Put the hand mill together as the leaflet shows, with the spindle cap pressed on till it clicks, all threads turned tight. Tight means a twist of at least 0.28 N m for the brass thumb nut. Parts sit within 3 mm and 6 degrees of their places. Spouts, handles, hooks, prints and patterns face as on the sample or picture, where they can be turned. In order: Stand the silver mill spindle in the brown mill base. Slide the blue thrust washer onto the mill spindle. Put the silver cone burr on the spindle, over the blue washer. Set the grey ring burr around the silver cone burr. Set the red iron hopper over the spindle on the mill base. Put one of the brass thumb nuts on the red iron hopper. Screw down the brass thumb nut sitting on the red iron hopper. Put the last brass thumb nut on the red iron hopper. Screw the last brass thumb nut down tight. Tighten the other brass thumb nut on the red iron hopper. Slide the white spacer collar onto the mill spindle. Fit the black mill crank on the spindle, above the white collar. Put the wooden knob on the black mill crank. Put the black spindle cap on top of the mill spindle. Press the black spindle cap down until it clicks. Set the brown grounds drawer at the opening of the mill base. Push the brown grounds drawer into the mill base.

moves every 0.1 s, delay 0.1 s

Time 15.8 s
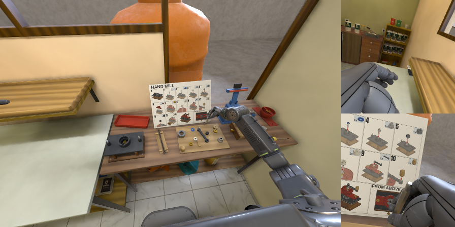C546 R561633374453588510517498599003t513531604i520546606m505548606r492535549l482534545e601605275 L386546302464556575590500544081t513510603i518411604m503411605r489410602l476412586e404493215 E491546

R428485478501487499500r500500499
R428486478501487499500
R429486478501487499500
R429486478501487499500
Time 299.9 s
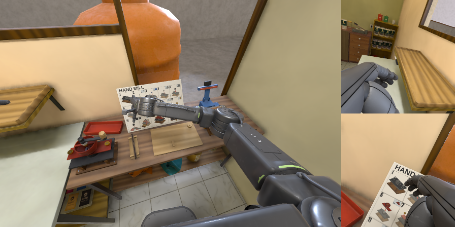C546 R451605358455589512471473592081t512471591i517609591m503609592r489608590l473600576e553579316 L386547302464556575590500544081t513510603i518411604m503411605r489410602l476412586e404492215 E491546

R504500499r500501499l501503496
R510502500500500499500
R522506501499501498500
R538511502498502496500
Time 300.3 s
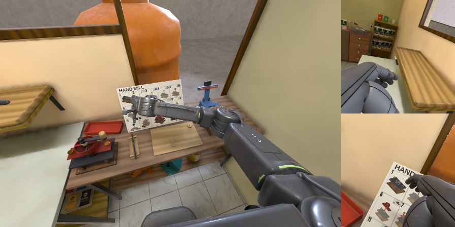C546 R453605359456589512471473592081t512469589i517610590m504610591r489610588l474604570e554579316 L386547302464556575590500544081t513510603i518411604m503411605r489410602l476412586e404492215 E491546

R552515504498502495500
R562518505498502494500l500500501e549500494
R568520505497502493500e553497492
R570521505497503492500l501500500e553494490
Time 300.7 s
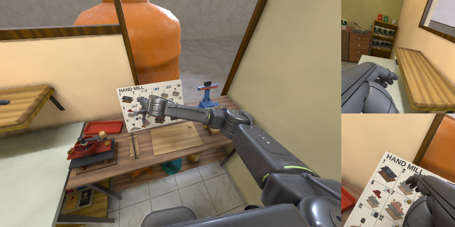C546 R465609360460591512472476593081t512469589i517610590m504610591r489610588l474605570e564580315 L386547302464556575590500544081t513510603i518411604m503411605r489410602l476412586e404492215 E491546

R571522505497503492500
R571522505497503492500l500500499
R572522505497503492500
R571522505497503492500
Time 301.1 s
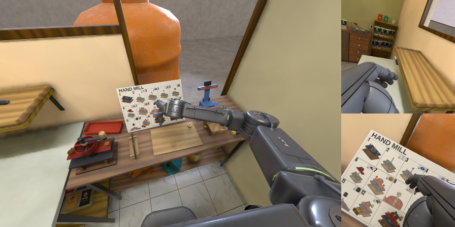C546 R487616362467594510473480594081t512469589i517610590m504610591r489610588l474605570e580579312 L386546302464556575590500544081t513510603i518411604m503411605r489410602l476412586e404493214 E491546

R572521506497503492500l500501500e543492479
R571521506497503492500e541488479
R571522506497503492500
R571522505497503492500
